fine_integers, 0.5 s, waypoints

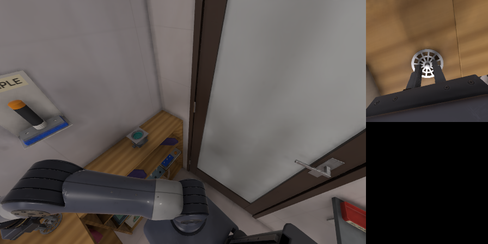R 466 453 21, 0 0 -100, 14 -99 0, 28. Base. Camera -1 97 700, 50 -51 -70, -71 -70 0
46574,45305,2051,31322,2202,22,2760,0,0,0

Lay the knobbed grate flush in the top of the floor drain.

46629,45253,1785,31245,2208,-20,0,-15,5,0
